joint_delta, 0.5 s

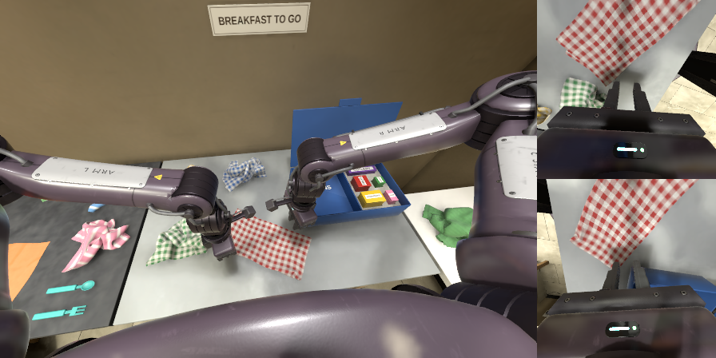R joints 105 38 -121 123 -63 0 68, 368 -129 117, -1 5 -100, 97 24 0, 24. L joints 96 31 -111 128 -70 -8 109, 319 83 118, 1 -4 -100, -97 -25 0, 24. Torso joints 766. Base. Head -8 52. Camera 130 -11 670, 61 -9 -79, -14 -99 0

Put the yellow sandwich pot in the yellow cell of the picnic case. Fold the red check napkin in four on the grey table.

R478417483417545525321500 L448434500485506432729500 T502 B500500500
